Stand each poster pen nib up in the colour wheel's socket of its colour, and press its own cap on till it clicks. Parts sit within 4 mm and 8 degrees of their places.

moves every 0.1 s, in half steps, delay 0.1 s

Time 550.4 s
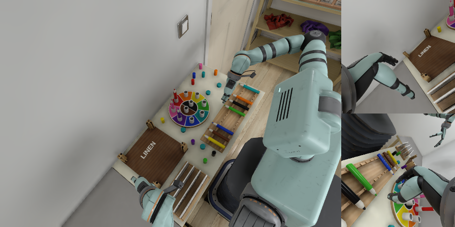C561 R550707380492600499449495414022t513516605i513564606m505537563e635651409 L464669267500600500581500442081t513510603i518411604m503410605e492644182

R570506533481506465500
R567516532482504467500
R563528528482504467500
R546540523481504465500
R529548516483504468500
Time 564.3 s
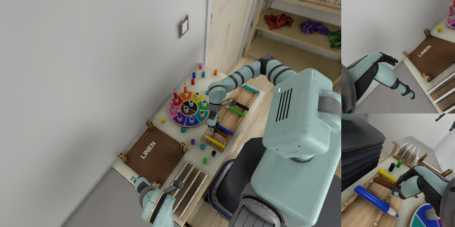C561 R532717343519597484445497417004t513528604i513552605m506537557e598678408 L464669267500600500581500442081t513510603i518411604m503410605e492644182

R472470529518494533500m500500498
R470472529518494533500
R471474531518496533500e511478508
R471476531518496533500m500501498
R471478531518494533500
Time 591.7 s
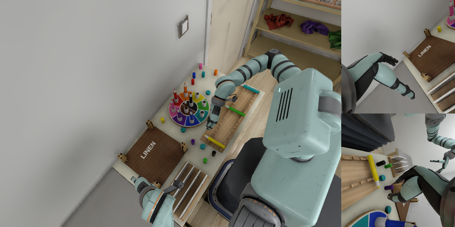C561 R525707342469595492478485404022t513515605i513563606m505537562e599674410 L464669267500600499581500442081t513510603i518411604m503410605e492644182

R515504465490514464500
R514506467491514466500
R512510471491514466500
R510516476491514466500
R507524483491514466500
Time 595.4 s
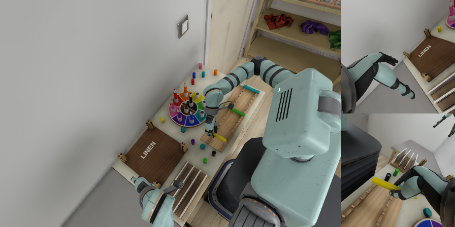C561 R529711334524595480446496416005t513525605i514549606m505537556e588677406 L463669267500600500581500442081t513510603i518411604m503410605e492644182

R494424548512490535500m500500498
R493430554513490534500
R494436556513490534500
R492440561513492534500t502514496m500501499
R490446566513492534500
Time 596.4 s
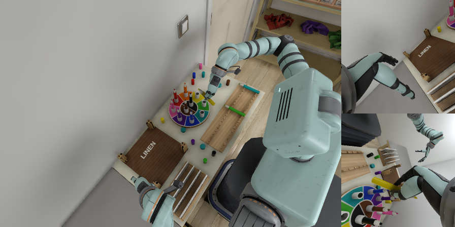C561 R521679368461592502469489406006t513525605i514549606m505538553e609658414 L464669267500600500581500442081t513510603i518411604m503410605e492644182

R485504583514492535500
R486518580516490534500
R488534575516490534500
R489554560514492535500t503515495m500500499
R492568545513492534500
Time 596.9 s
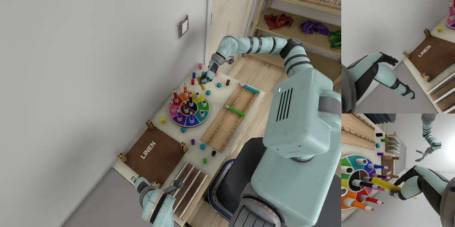C561 R516682391432573508481493402006t513525605i514549606m505538553e619664412 L464669267500600500581500442081t513510603i518411604m503410605e492644182

R497576529513492532500
R500576513513492529500
R502558504510494522500
R503538501505496513500
R504518498
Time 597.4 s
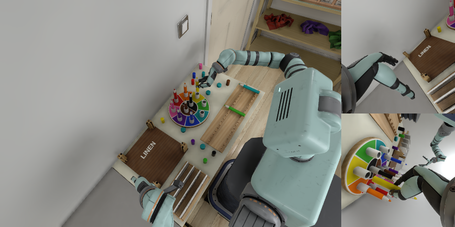C561 R514702399413549508490499400005t514525605i514549606m505538552e624682405 L464669267500600500581500442081t513510603i518411604m503410605e492644182

R503504496
hold
hold
hold
R502498499
R500500496497500499500
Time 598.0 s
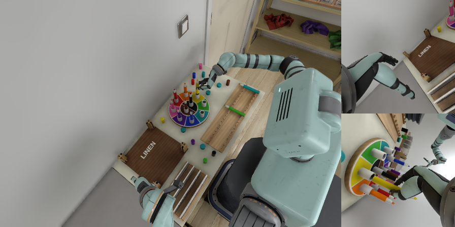C561 R514704399413549508491500400005t514525605i514549606m505538552e624682405 L464669267500600499581500442081t513510603i518411604m503410605e492644182

R500504496
R501506497
R502508499
R502508499
R502508499
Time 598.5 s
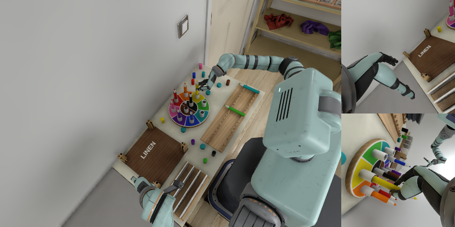C561 R513706398413549507491498400006t514525605i514549606m505538552e623684405 L464669267500600499581500442081t513510603i518411604m503410605e492644182

R502508499
R502508499
R502508499
R502508499
R502508499
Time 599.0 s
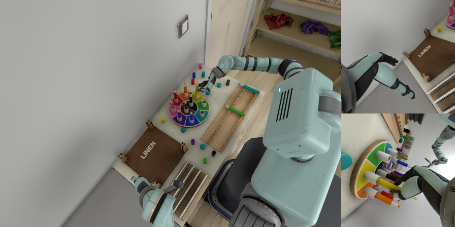C561 R513709398413549507491498400006t514525605i514549606m505538552e623685404 L464669267500600500581500442081t513510603i518411604m503410605e492644182

R502508499
R502508499
R502508499
R502508499
R502508499
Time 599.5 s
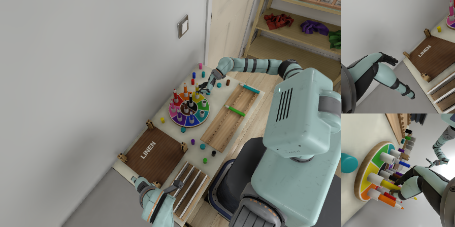C561 R513712398413549507491498400005t514525605i514549606m505538552e623687403 L464669267500600500581500442081t513510603i518411604m503410605e492644182

R502508499
R502506499
hold
hold
Rt502511497i501489496
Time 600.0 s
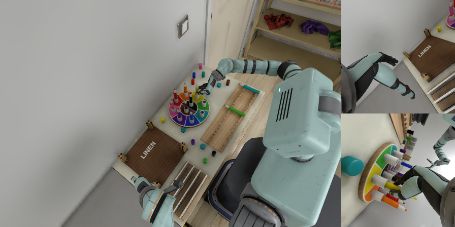C561 R513714398413549507490498400006t514525605i514549606m505538552e623688403 L464669267500600500581500442081t513510603i518411604m503410605e492644182

R502494499t501504499i500496499
Rt500499500i500501500
R504496498t500499500i500501500
R510496497t500498500i500502500
R518494499t500498500i500502500
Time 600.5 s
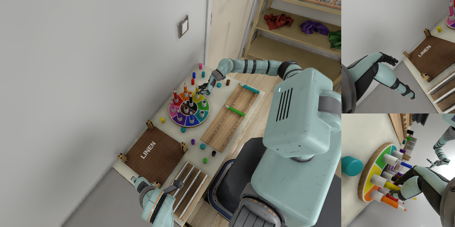C561 R514714398413549508490498400008t514523605i514551607m505538552e623687403 L464669267500600499581500442081t513510603i518411604m503410605e492644182

R530492500499502498500t500495500i500506499m500500501
R538492500496502493500t499490500i499512499m500500502
R547492502493504483500i499511499m500499506
R552490504490506473500t499496500m500500505
R555490505487508468500t500501500m500500505
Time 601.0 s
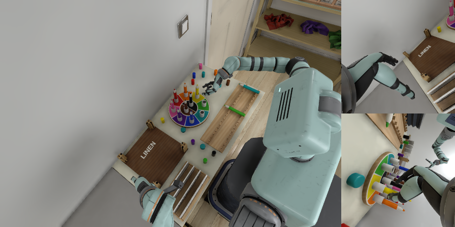C561 R525713399420560508487495401023t513514605i513563605m505537557e632680404 L464669267500600500581500442081t513510603i518411604m503410605e492644182

R556490506487510466500m500500505
R556492506486510465500m500499504
R556494506487508464500
R556494506488508465500
R554494507487508466500
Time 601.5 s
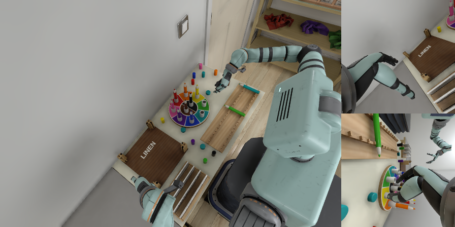C561 R541712401445583506475490404022t513516605i513564605m505536562e639665406 L464669267500600499581500442081t513510603i518411604m503410605e492644182

R554496507487508466500
R555498509487510464500
R555498509487510464500
R554498507487508466500
R554498507487508466500
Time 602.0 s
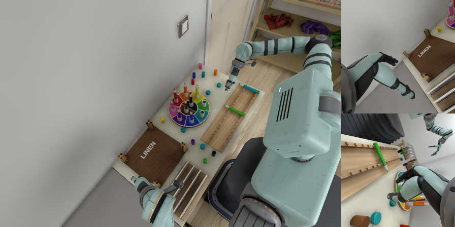C561 R556713403473596499463488408021t513516605i513564605m505536562e641656406 L464669267500600499581500442081t513510603i518411604m503410605e492644182

R555500509487510464500
R555502509487510464500
R555504509488508465500
R553508510488508465500
R553508510487510464500
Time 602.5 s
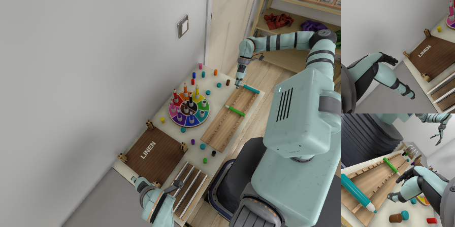C561 R572714406505599488452491413021t513516605i513564605m505536562e641649406 L464669267500600499581500442081t513510603i518411604m503410605e492644182

R552512508486508465500
R549516508487508466500
R540518508489508467500
R530518505491508471500
R517518502494504480500
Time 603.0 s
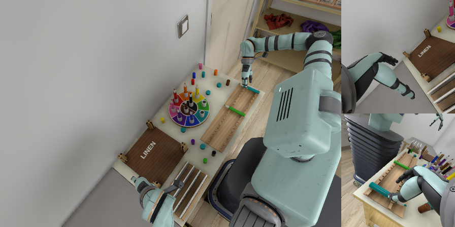C561 R586719408536589473442499419021t513516605i513564605m505536562e639652407 L464669267500600499581500442081t513510603i518411604m503410605e492644182

R509514500
R504506500499500498500
hold
hold
R501498497
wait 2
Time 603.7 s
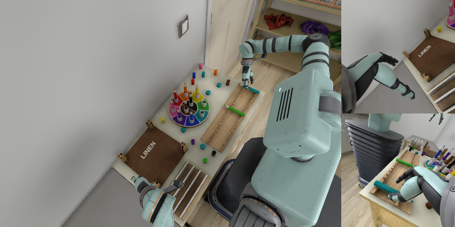C561 R587722408539587471442500419021t513516605i513564605m505536562e638655408 L464669267500600499581500442081t513510603i518411604m503410605e492644182

R502516499t500503500i500497500
R502532499t500505500i500495500
R502526499t500505500i500495500
R502510499t500505500i500495500
Rt500505500i500495500
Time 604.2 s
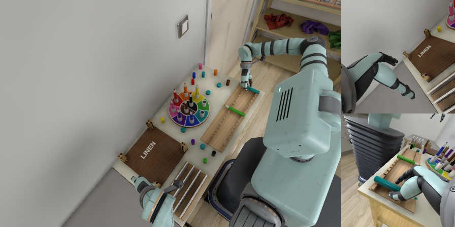C561 R587727409539587471442500419014t513521605i513558605m505536562e637658408 L464669268500600499581500442081t513510603i518411604m503410605e492644182

R501498497t500505500i500495500
Rt499505500i500495500
Rt499505500i500495500
Rt499505500i500494500
Rt500503499i500497499
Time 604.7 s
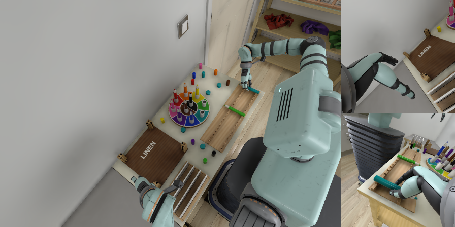C561 R587727408539587471442500419006t513526605i513553606m505536562e637658408 L464669267500600499581500442081t513510603i518411604m503410605e492644182

R502494499t501507497i501492497m500500499
R502490499t501512495i502488495m500500497
R499478498502498504500t501513495i502487495
R498464496502496508500t501513496m500500497
R494446492502492517500i502488496m500500497
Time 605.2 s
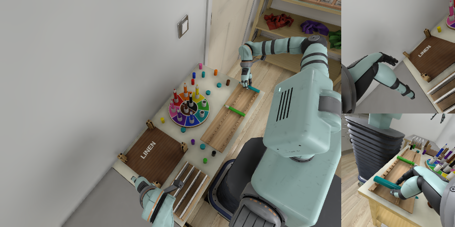C561 R587724408538588473443499418004t513527604i513551605m505536560e637657408 L464669267500600499581500442081t513510603i518411604m503410605e492644182

R488430486503488526500
R479422482503484530500m500500497
R473420478502482533500
R466424475503484535500
R461428473503484535500m500500498
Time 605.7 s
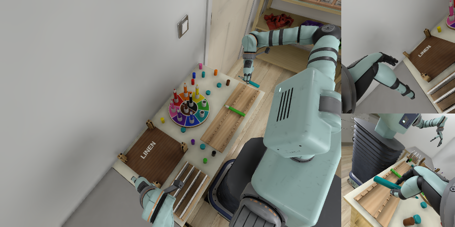C561 R580705405516596479456488411004t513527604i513551605m506537556e641643405 L464669267500600499581500442081t513510603i518411604m503410605e492644182

R456432469502482533500
R453438466502482533500
R450442466503484535500m500501498
R447446465503484535500
R442452463503484535500
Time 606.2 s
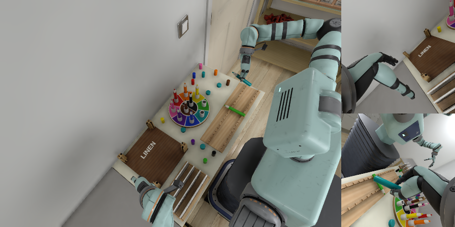C561 R566688396488598483477481405004t513528604i513551605m506537553e641635404 L464669267500600499581500442081t513510603i518411604m503410605e492644182

R439460462501484536500
R438468461501482536500
R434472458503482535500
R432480457503484535500
R432490457503484535500
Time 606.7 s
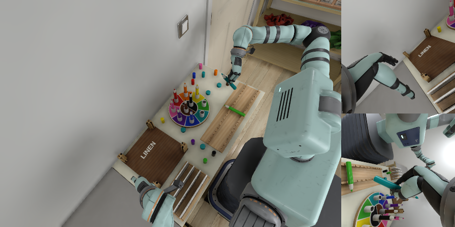C561 R545679384457588480502479402004t513528604i513551605m506538553e632650410 L464669267500600499581500442081t513510603i518411604m503410605e492644182

R432500457503484535500
R432508457503484535500
R434522461503484535500
R439536462505484534500
R450554470505484534500
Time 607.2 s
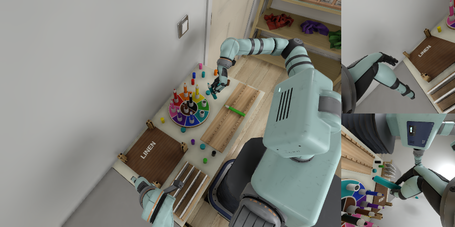C561 R525683372435571474524487404004t513528604i513551605m506538553e617666412 L464669267500600499581500442081t513510603i518411604m503410605e492644182

R463570477503484535500
R479576486503484535500
R492574493504486532500
R498558496503490523500
R502538499503494514500
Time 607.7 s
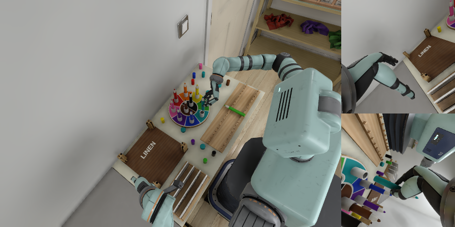C561 R519700368422551465539497408004t513528604i513551605m506538553e614679408 L464669267500600500581500442081t513510603i518411604m503410605e492644182

R503518501
hold
R502498499
hold
hold
R502498499503498496500
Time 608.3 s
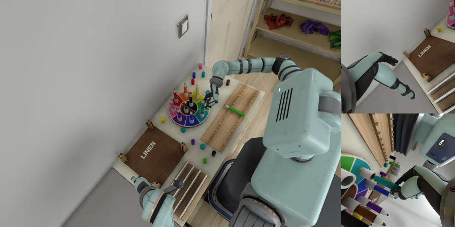C561 R519704369420549464541500409004t513528604i513551605m506538553e615683407 L464669267500600500581500442081t513510603i518411604m503410605e492644182

R500500500505500493500
R500502500505500493500
R502506499
R502508499
R502508499
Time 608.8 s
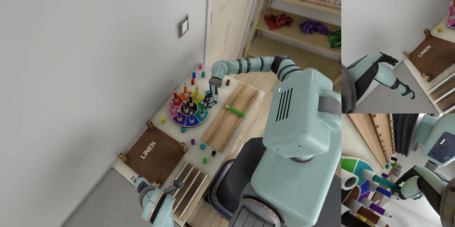C561 R518706369423553465541501409004t513528604i513551605m506538553e613682407 L464669267500600500581500442081t513510603i518411604m503410605e492644182

R502508499
R502508499
R502508499
R502508499
R503508501
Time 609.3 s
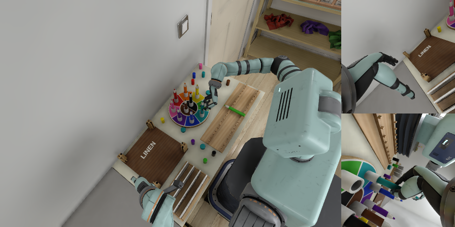C561 R518709369423553465541501409004t513528604i513551605m506538553e613683407 L464669267500600500581500442081t513510603i518411604m503410605e492644182

R503508501
R502508499
R502508499
R502508499
R502508499
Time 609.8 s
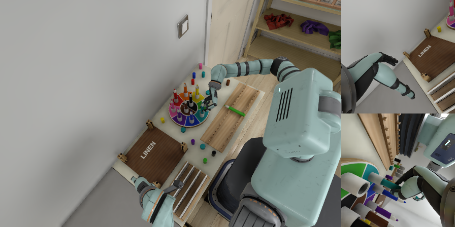C561 R518712369423553465541501409004t513528604i513551605m506538553e613684406 L464669267500600500581500442081t513510603i518411604m503410605e492644182

R502508499
R502508499
R503508501
R503504501
R502500499
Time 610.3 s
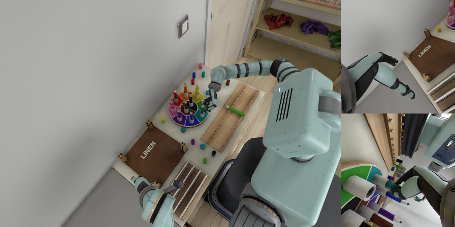C561 R518715369423553465541501409004t513528604i513551605m506538553e613685406 L464669267500600500581500442081t513510603i518411604m503410605e492644182

hold
hold
R502496499t501510497i502490497
R502494499t500504499i500496499
Rt500499500i500501500
R503496501t500499500i500501500
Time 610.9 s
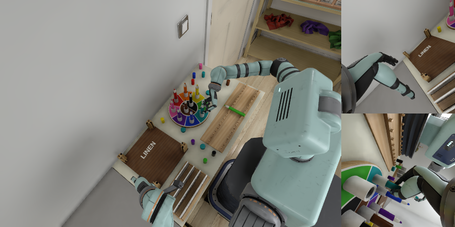C561 R518715369423553465541501409005t513527604i513552605m506538553e613685406 L464669267500600500581500442081t513510603i518411604m503410605e492644182

R511494503t500498500i500501500
R519490506t500498500i500502500
R527482508498502496500t500495500i500505500m500500501
R533474512498504492500t500491500i500509500m500499504
R538462511498508483500m500500505
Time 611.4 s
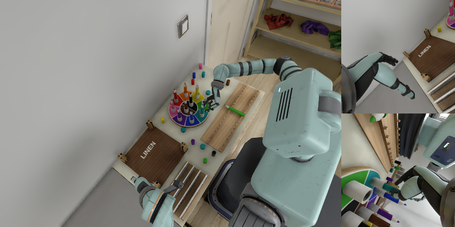C561 R524711371424555467540499408014t513521604i513558606m506537554e619682407 L464669267500600500581500442081t513510603i518411604m503410605e492644182

R537452510497514474500m500500505
R533444507497516470500t500497500m500500505e519458510
R529440503496516468500m500500504
R528440501495516466500m500499503
R528440501495518466500
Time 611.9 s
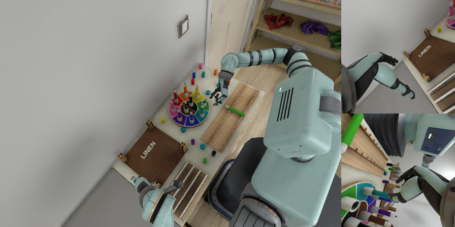C561 R532699373436573475525489404021t513516604i513563605m506537561e624671409 L464669267500600499581500442081t513510603i518411604m503410605e492644182

R529440498496518468500
R533444498495518469500m500500501
R539452497494518467500
R545462499495516466500
R547478500495516466500
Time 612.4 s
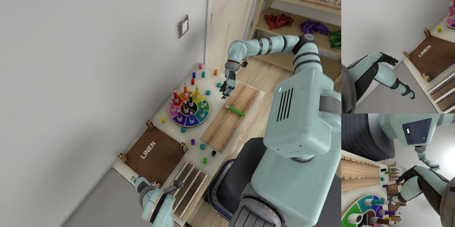C561 R544684373461590481501480402021t513515604i513563605m506536562e630654411 L464669267500600499581500442081t513510603i518411604m503410605e492644182

R547494500496518468500
R546512498496518468500
R542528498495516466500
R536540499495516466500
R530550500495518466500
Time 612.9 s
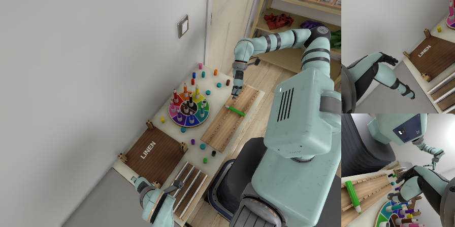C561 R556690373488598482478480405021t513515604i513563605m506536562e636647408 L464669267500600500581500442081t513510603i518411604m503410605e492644182

R522556499497518465500
R515556499498516467500
R511558499498516467500
R509558500496518468500
R507558501496518468500
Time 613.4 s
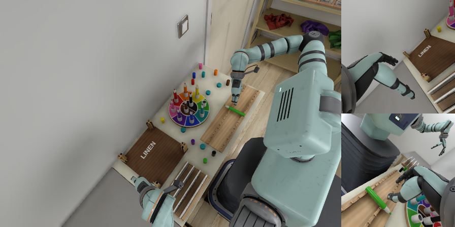C561 R560705373515597479458487410021t513515604i513563605m506536562e633653409 L464669267500600500581500442081t513510603i518411604m503410605e492644182

R504558500498518467500
R502552499499516469500
R500542500499514473500
R500530500499510482500
R502520499500506491500
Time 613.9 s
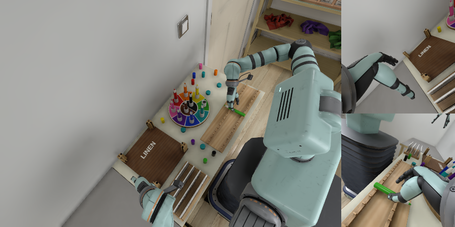C561 R562719373538588473443499418021t513515604i513563605m506536562e627663410 L464669267500600499581500442081t513510603i518411604m503410605e492644182

R502508499
R502500499
hold
hold
hold
R500516500t500505500i500495500
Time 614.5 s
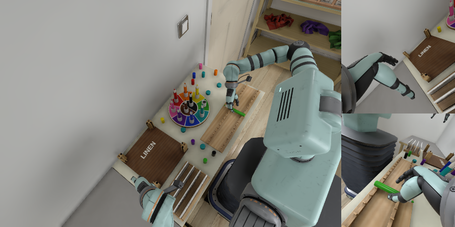C561 R562722373539587472442500419021t513515604i513563605m506536562e626665410 L464669267500600500581500442081t513510603i518411604m503410605e492644182

R501534502
R501526502t500505500i500494500
R502510499t500504500i500494500
Rt500504500i500494500
Rt500504500i500494500
